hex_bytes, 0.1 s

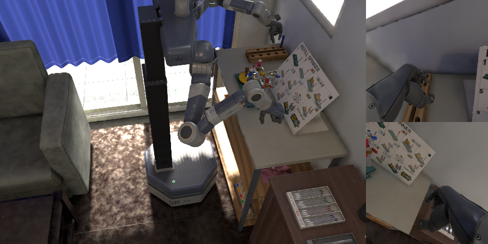R 363 1027 904, 0 100 0, 99 0 17, 33, tips 15 14 124, 15 79 125, 7 44 74, -10 40 66, -22 40 60. L 528 1064 1565, 19 95 -24, -77 0 -63, 20, tips 15 -22 124, 15 -71 125, 6 -43 74, -10 -40 66, -21 -39 60. Base. Camera 2069, -1 75 66, 100 2 0

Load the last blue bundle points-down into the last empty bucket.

800800800800800800A918008008008008008008008008008008008008008008007A6707828844856724CB7800800800800800800800800800800800800800800800800800800
